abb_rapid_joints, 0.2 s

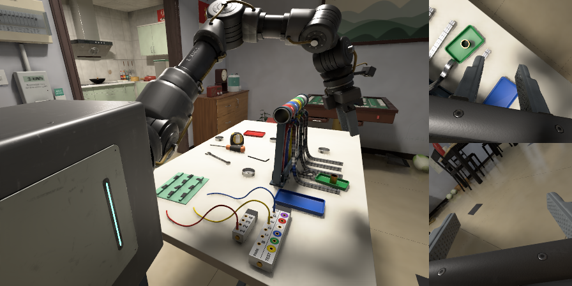R joints 12 7 42 31 -74 6 158, 520 -266 463, 85 52 -7, 46 -80 -38, 110. L joints -17 131 11 95 -54 25 -49, 520 564 989, 36 6 -93, 16 -99 0, 40. Torso joints 550. Base. Camera 311 -89 1166, -26 90 -35, 96 27 -2
T_ROB_R: MoveAbsJ [12.1,7.3,42.3,31.2,-74.0,6.2,158.4], vmax, fine, tool0;
T_ROB_R: g_MoveTo 110.0;
T_ROB_L: MoveAbsJ [-16.7,131.1,10.9,95.5,-54.4,24.9,-49.2], vmax, fine, tool0;
T_ROB_L: g_MoveTo 40.3;
Set_torso [549.9];
Set_base [0.0,0.0,0.0];

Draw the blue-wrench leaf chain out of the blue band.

Stop;
